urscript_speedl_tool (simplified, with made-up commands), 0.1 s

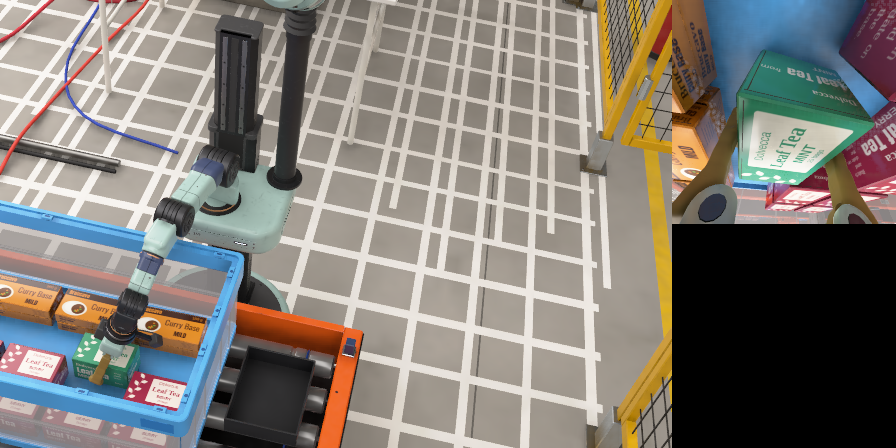R -322 1629 1105, -31 95 0, -18 -6 -98, 84. Camera 1797, 8 71 69, 99 -12 0

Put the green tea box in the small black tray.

speedl(in_tool([-0.020, 0.004, -0.062, 0.00, 0.00, 0.00]), a=5)
rq_move(46)
